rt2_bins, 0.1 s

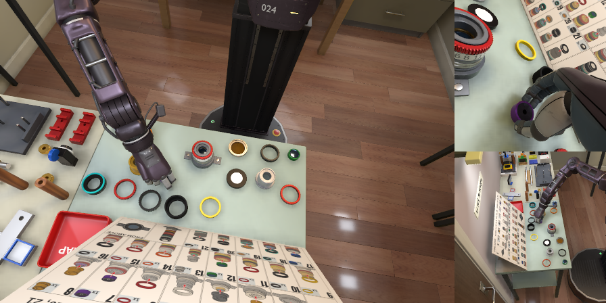R 503 -219 19, 0 0 -100, 71 71 0, 25, tips 13 20 104, 20 58 105, 6 58 105, -8 34 52, -18 33 47. Base. Camera 712 -69 621, -46 0 -89, -16 98 8

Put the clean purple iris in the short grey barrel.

0 125 131 135 128 128 128 222 128 128 128 128 128 128 128 128 128 128 128 128 128 128 127 128 128 128
